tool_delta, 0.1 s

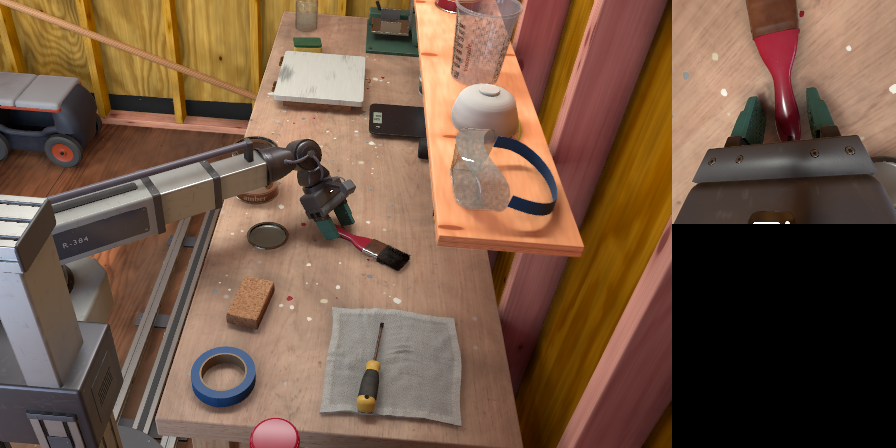R 59 936 1125, 48 82 -32, -56 0 -83, 52. Camera 957, 4 64 77, 100 -6 0

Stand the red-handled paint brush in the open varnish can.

R500500500500500500495
